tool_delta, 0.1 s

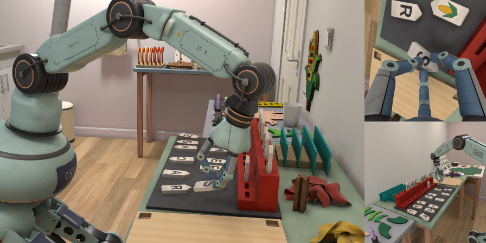R 86 387 888, -28 95 13, 93 30 -20, 20, tips 0 -12 144, 19 7 146, -20 8 147. Base. Camera 1204, 1 27 96, 100 -2 0

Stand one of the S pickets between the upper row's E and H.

R521507466458510490485t500500500i491498497m509498497 B500500500
